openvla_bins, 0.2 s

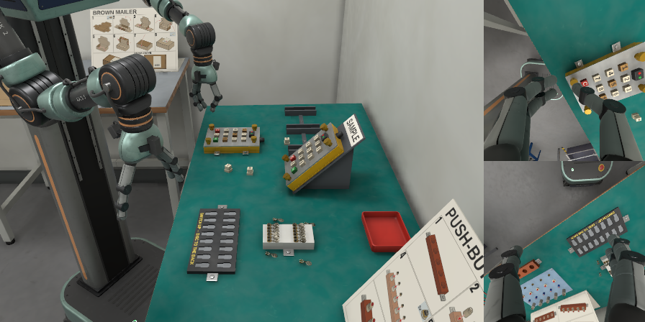R -180 61 811, 4 84 54, 56 -47 69, 126, tips 0 -75 146, 12 74 147, -12 74 147. L -115 -182 1369, 4 84 54, 85 25 -46, 22, tips 0 20 146, 12 -19 147, -12 -19 147. Base. Camera 679, -4 -84 -54

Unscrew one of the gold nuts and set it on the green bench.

128 128 128 128 128 128 255 128 128 128 128 128 128 128 128 128 128 128 128 128 128 128 45 128 128 128 128 128 128 128 128 128 136 125 118
